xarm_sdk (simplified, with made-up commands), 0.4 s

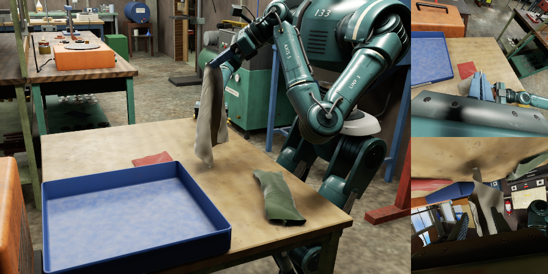R 419 -56 113, 48 85 -21, -87 49 1, 50. L 433 11 324, 64 -45 -62, -50 -86 11, 2. Base. Camera 873 958 518, -37 -85 -37, -92 40 2
right.set_servo_cartesian([418.6, -56.1, 113.2, 177.7, 78.0, -121.9])
right.set_gripper_position(389)
left.set_servo_cartesian([433.0, 11.2, 324.1, 169.7, -51.2, -22.2])
left.set_gripper_position(15)
base.move(0.0, 0.0, 0.0)

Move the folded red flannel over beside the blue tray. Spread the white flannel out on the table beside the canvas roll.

right.set_servo_cartesian([425.0, -45.5, 110.1, 177.6, 77.8, -121.9])
left.set_gripper_position(24)
base.move(0.2, 0.0, 0.0)
